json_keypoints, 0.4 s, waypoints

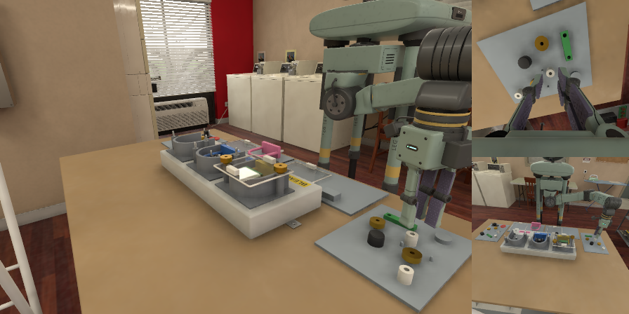R 610 377 61, 0 -1 -100, -94 35 0, 27. Base. Camera 1073 501 309, -56 -75 -34, -79 61 -3
{"arm": {"points": [610.3, 377.6, 180.5, 632.3, 368.8, 60.5, 588.0, 385.2, 60.5]}, "base": [0.0, 0.0, 0.000]}

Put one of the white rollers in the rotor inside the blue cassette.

{"arm": {"points": [609.6, 376.0, 150.0, 632.0, 368.3, 30.0, 587.7, 384.7, 30.0]}}
